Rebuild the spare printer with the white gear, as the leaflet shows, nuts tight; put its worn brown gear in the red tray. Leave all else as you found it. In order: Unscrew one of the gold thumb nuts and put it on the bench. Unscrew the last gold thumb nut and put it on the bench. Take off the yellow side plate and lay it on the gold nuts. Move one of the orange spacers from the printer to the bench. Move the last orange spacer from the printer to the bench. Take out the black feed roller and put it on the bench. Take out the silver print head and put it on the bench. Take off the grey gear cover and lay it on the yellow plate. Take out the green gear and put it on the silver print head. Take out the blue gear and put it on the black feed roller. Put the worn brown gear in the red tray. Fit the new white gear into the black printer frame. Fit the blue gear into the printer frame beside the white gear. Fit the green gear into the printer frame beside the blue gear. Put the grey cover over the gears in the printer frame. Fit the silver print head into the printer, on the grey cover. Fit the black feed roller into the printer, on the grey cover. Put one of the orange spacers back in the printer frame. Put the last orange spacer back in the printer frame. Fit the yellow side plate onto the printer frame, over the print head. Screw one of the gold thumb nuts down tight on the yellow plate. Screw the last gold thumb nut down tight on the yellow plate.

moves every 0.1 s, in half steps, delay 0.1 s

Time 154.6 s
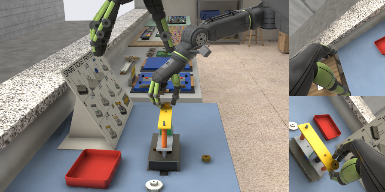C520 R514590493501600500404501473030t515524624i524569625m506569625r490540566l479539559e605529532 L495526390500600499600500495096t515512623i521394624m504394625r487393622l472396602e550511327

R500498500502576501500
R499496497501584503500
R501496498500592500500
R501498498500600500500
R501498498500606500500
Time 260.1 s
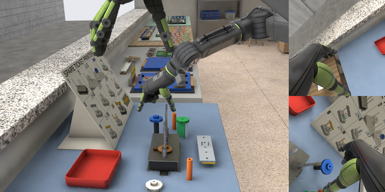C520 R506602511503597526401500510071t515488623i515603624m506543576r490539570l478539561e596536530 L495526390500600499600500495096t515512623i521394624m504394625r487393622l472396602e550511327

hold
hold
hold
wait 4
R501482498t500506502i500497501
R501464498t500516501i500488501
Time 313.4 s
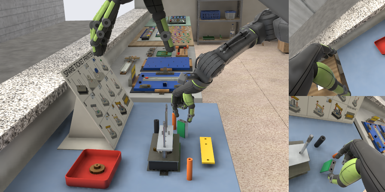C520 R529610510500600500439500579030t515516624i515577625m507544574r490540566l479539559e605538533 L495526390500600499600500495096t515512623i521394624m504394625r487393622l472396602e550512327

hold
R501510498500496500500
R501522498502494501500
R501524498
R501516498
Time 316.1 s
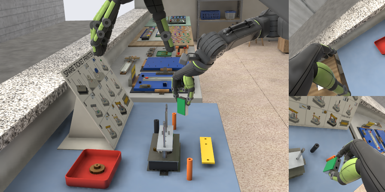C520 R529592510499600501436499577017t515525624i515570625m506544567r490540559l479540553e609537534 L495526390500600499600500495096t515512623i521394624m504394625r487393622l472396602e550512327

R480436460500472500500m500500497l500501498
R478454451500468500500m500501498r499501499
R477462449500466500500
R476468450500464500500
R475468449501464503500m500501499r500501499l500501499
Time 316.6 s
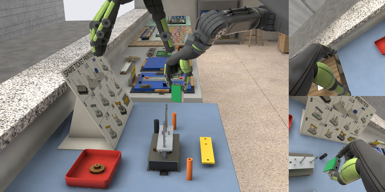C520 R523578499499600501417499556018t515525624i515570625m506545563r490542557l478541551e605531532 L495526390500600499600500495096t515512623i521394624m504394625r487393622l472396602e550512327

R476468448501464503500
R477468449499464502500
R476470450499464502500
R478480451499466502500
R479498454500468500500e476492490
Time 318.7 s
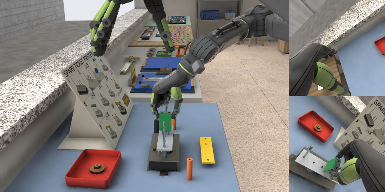C520 R513595479498600500401498510018t515524624i515570625m506545562r490543556l478542550e594535529 L495526390500600499600500495096t515512623i521394624m504394625r487393622l472396602e550512327

R502502497
hold
hold
hold
R501502498
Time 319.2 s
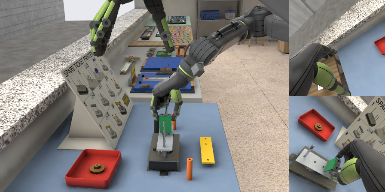C520 R513596479498600500401498510018t515524624i515570625m506545562r490543556l478542550e594535528 L495526390500600499600500495096t515512623i521394624m504394625r487393622l472396602e550512327

R501506498
R503508499
R503506499
hold
hold
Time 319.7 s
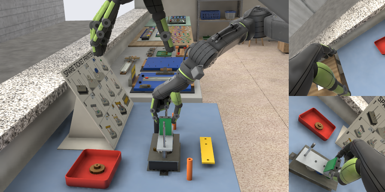C520 R512598479498600500401498510018t515524624i515570625m506545562r490543556l478542550e593536528 L495526390500600499600500495096t515512623i521394624m504394625r487393622l472396602e550512327

R502498497
hold
Rt500509498i501490498
Rt500503500i500497500
Rt500499500i500501500
Rt500497500i500503500
Rt500495500i500505500
Rt501491500i501508500m500499505r500498503l500498504
Rt501494500i501505500m500499506r500497504l500499503
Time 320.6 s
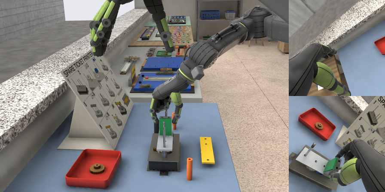C520 R512598479498600500401498510025t514520624i514575625m506545562r490543556l478542551e593536528 L495526390500600499600500495096t515512623i521394624m504394625r487393622l472396602e550512327

Rm500500506r500498507l501498506
R503494499m500500506l500499502
R503478499m500499505r500500503l501498503e503488502
R501456498m500499504r500500502l501499503e503478499
R500436500m500499503r500500502l501500504
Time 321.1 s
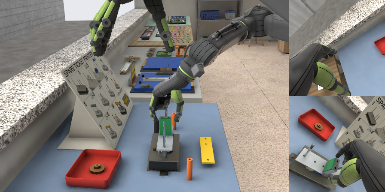C520 R513595479498600500401498510031t515515624i515579625m506544572r490540563l478539556e594535529 L495526391500600499600500495096t515512623i521394624m504394625r487393622l472396602e550511327

R501430510r500500502l500500502
R493448542m500500501r500500502l500500501
R486480573
R484502591
R483514593
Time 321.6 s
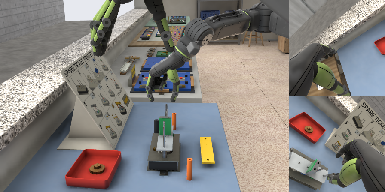C520 R510584491498600500401498510031t515515624i515579625m506543574r490540566l479539559e599532530 L495526390500600500600500495096t515512623i521394624m504394625r487393622l472396602e550512327

R483520588501500498500
R485524578e510504504
R492534556
R496542533
R499548513
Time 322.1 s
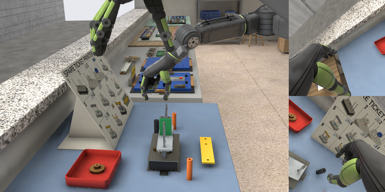C520 R506592512500600500401500510031t515515624i515579625m506543574r490540566l479539559e603535532 L495526390500600499600500495096t515512623i521394624m504394625r487393622l472396602e550512327

R501546503
R502546497
R502544497
R502540497
R503534499
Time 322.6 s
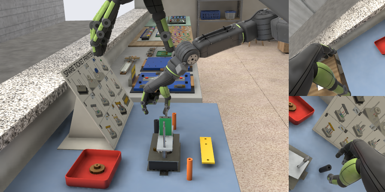C520 R506607513499600501401499510031t515515624i515579625m506543574r490540566l479539559e601539532 L495526390500600499600500495096t515512623i521394624m504394625r487393622l472396602e550512327

R504520498
hold
R502496497
hold
R501498498t500505500i500494500
R501510498i500490500
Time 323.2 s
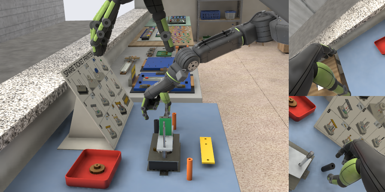C520 R506609513499600501401499510030t515516624i515578625m506543574r490540566l479539559e601539532 L495526390500600499600500495096t515512623i521394624m504394625r487393622l472396602e550512327

R504520498t500505500i500496500
R504522498t500504500i500496500
R502518497t500504500i500497500
Rt500504500
hold
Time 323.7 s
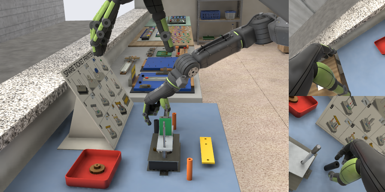C520 R506615513499600501401499510018t515523624i516569625m506543574r490540566l479539559e600541531 L495526390500600499600500495096t515512623i521394624m504394625r487393622l472396602e550512327

R503496499t500507499i500493499m500500498r500500498l500501499
Rt500502500i500498500m500500499r499500500l500501500
Rt500503500i500497500m500500501r500500501
Rt500503501i500497501m500500501r500500501l500500501
Rt500504500
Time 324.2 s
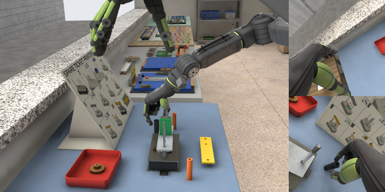C520 R506615513499600501401499510012t515527624i516566625m506543574r490540566l478540559e600541531 L495526390500600499600500495096t515512623i521394624m504394625r487393622l472396602e550512327

Rt500505500i500495500
Rt499505500i500494500
Rt499505500i500494500
Rt500502499i500497499
Rt501506498i501493497m500500498r500500498l501500499
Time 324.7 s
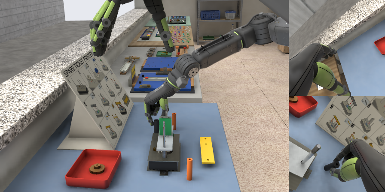C520 R506615513499600501401499510006t515531625i515560626m506543574r490540566l478539560e600541531 L495526390500600499600500495096t515512623i521394624m504394625r487393622l472396602e550512327

Rt502511496i502489495m500500497r500500497l501500497
Rt501512496m500500497
R501494498t501512497i502489497m500500497r500500497
R501476498t500512497m500500497r500500497l501500498e500488500 Le499502502
R502454497m500500497l501500498
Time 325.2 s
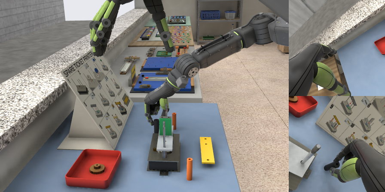C520 R506614513499600501401499510004t516533624i516560625m506544570r490540563l479539557e600541531 L495526390500600499600500495096t515512623i521394624m504394625r487393622l472396602e550512327

R502434497m500500497r500500497l500500498
R503420495m500500497l500500498
R505412484
R509412470m500500497r500501497l500501498
R513416452
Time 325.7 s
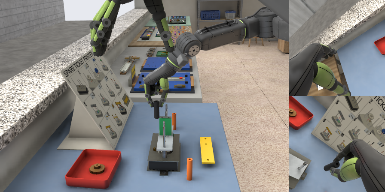C520 R507594511499600501401499510004t515533624i516560626m507544566r490540559l479540554e603537532 L495526390500600499600500495096t515512623i521394624m504394625r487393622l472396602e550512327

R514418438500500500500e493476496
R516420432499500502500m500501498r499501499l500501498e490472494
R517420433
R517424433500500500500
R516432435r500501499
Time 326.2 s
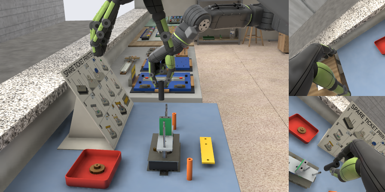C520 R511573494498600500401498510004t515533624i516560626m507545563r490542557l478541551e603530531 L495526390500600499600500495096t515512623i521394624m504394625r487393622l472396602e550512327

R512468449500500500500
R509508466
R506536483
R504546493
R503544499
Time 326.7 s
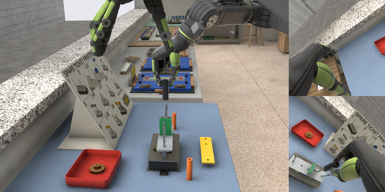C520 R513572485498600500401498511005t515533624i516560626m507545563r490542556l478541551e599528530 L495526390500600499600500495096t515512623i521394624m504394625r487393622l472396602e550512327

R503536499
R502520497
hold
hold
hold
R503502499501500503500
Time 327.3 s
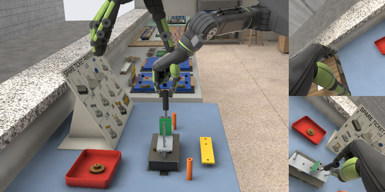C520 R513579485498600500401498511005t515533624i516560626m507545563r490542556l478541551e599531530 L495526390500600499600500495096t515512623i521394624m504394625r487393622l472396602e550512327

R503506499
R504508498
R504506498
hold
R502500497
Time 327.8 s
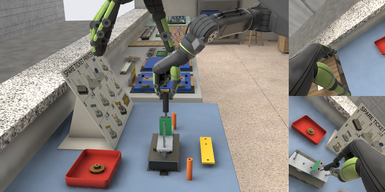C520 R513581485497600501401497511005t515533624i516560626m507545563r490542556l478541551e599532530 L495526390500600499600500495096t515512623i521394624m504394625r487393622l472396602e550512327

hold
hold
R501514498e497494498
R501532498e497504501
R501540498t501511497r500501500e494508499
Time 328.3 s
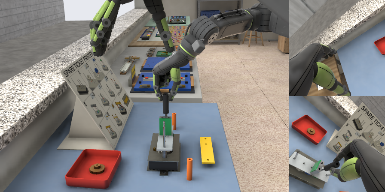C520 R513583485497600501401497510005t515533624i516560626m507545563r490542556l478541551e599531530 L495526390500600499600500495096t515512623i521394624m504394625r487393622l472396602e550512327

R504546498e496512500
R504544498
R503540499
R501528498
R502516497502500501500
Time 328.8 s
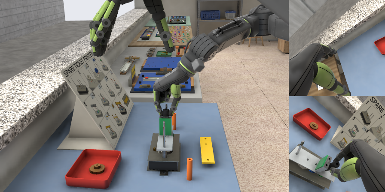C520 R513596485497600501401497511005t516533624i516560626m507545563r490543556l478541551e598535530 L495526390500600499600500495096t515512623i521394624m504394625r487393622l472396602e550512327

R504506498
hold
R501498498
hold
Rt501508498i501491497
Rt500503499i500497499
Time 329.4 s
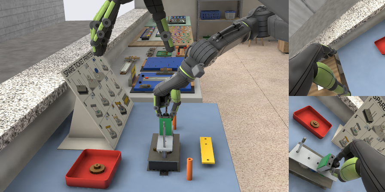C520 R513598485497600501401496511005t516533624i516560626m507545563r490543556l478541551e597535530 L495526390500600499600500495096t515512623i521394624m504394625r487393622l472396602e550512327

Rt500499500i500501500
Rt500497500i500503500
Rt500495500i500505500
Rt500491500i500509500m500498503r500498503l500500503
Rt499494500i499507500m500497505r500497504l500499503
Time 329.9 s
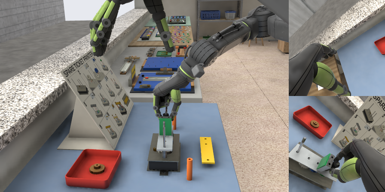C520 R513598485497600501401496511011t516529624i516564626m507545563r490543556l478541551e597535530 L495526390500600499600500495096t515512623i521394624m504394625r487393622l472396602e550512327

Rt499497500i499503500m500500507r500498507l501498506
Rm500501507l500499504
Rt500501500m500501505r500500504l500500503
R503494499m500499503r500500502l500500502
R503484499m500500502r500500502
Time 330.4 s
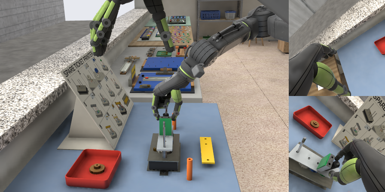C520 R513598485497600501401496511017t515524625i515569626m507544572r490540564l478540557e597535530 L495526390500600499600500495096t515512623i521394624m504394625r487393622l472396602e550512327

R502470497r500500502
R502458497l500500501
R501452498
R501456498m499500501l501500501
R503468499
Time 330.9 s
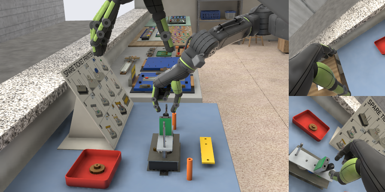C520 R513590485496600501401496511016t515525624i515569626m507543574r490540566l478540559e599534530 L495526390500600499600500495096t515512623i521394624m504394625r487393622l472396602e550512327

R501482498
R502492497
hold
hold
hold
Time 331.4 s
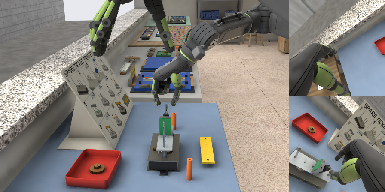C520 R513586485497600501401496511016t515525624i515569626m506543574r490540566l479539559e599533530 L495526390500600499600500495096t515512623i521394624m504394625r487393622l472396602e550512327

Rt500496501i500505501m500500504
Rt500485502i502517502m499503521
Rt500472500i504528500m499524542
Rt500469498i507527498m499555545
Rt500476497i506520497m501554530
Ri505511497m501541509
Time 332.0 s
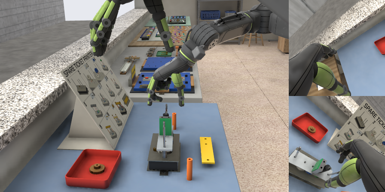C520 R513586485497600501401496511087t515492624i521601626m505588625r490540566l479539559e599533530 L495526390500600499600500495096t515512623i521394624m504394625r487393622l472396602e550512327

Rm501518500
hold
Ri500501500
hold
hold
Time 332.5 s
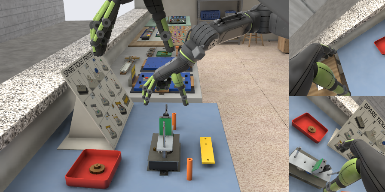C520 R513586485497600501401496511096t515488623i524607624m506606625r490540566l479539559e599533530 L495526390500600499600500495096t515512623i521394624m504394625r487393622l472396602e550512327

hold
R501488498t500511502i500494502m500494500
R502478501t500517502i500488502m500488500
R505474510i500489501m500488500
R508478521t500510500i500490500m500488500
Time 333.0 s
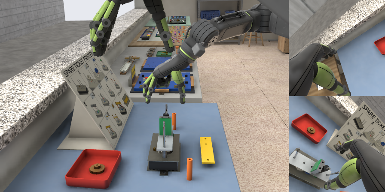C520 R513583485497600501401496510083t515500625i523597626m506598625r490540566l479539559e599532531 L495526390500600499600500495096t515512623i521394624m504394625r487393622l472396602e550512327

R510494537t500509499i500492499m500488500
R514512546t500511500i500490500m500488500
R515524549t500512500i500490500m501488500
R514528551499500497500t500511500i500489500m501488500
R514526551t500509500i500489500m500488500
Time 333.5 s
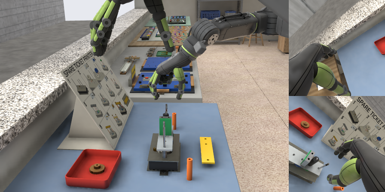C520 R516585497497600501401497510050t515516625i523583626m506580625r490540566l479539559e607535533 L495526391500600499600500495096t515512623i521394624m504394625r487393622l472396602e550512327

R515526549t500508500i500488500m500495500
R515526549t500502500i500494500m500494500
R515526549t500503500i500494500
R514526551t500502499i500498499m500497499
R512528550501500498500t501508498i500495499m500496499r500500498l500500498
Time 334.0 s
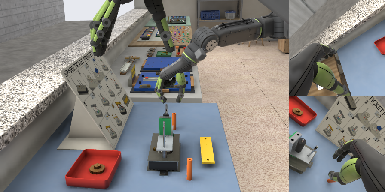C520 R519593511498600500401498510030t515524625i523570626m507569626r490540566l479539559e616538535 L495526390500600499600500495096t515512623i521394624m504394625r487393622l472396602e550512327

R513528548t500502500i500498500m500498500r500500499l500499500
R513526543t500505499i500497499m500497499r500500499l500500499
R513528536t499497501i500501501m500502501r500500501l500500502
R509530527i500501500l500500501
R506532518t500497501m500502501
